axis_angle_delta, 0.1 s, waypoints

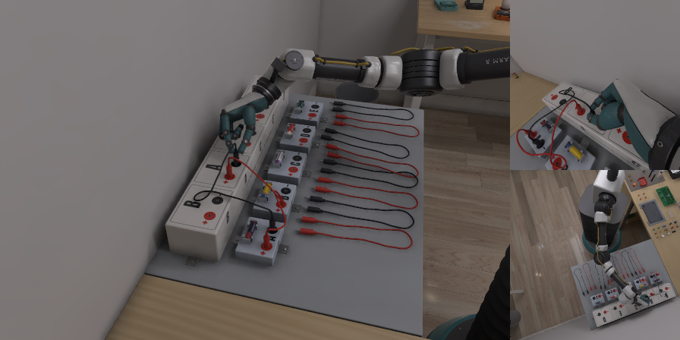R 556 -607 947, 45 60 -66, 83 -56 6, 0, tips 15 35 124, 16 56 126, 6 44 74, -10 41 66, -22 39 59. Base. Camera 981 147 1576, -42 -66 -63, -84 54 -2

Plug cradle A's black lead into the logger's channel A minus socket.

position: 0.0 0.0 -0.4; rotation: -0.32 0.62 -0.72 0.3; thumb: 0.2 1.8 -0.7; index: 0.3 -1.9 -0.8; middle: 0.0 0.0 -0.3; ring: 0.0 0.0 -0.3; little: 0.1 0.0 -0.3
base: 0.0 0.0 0.0
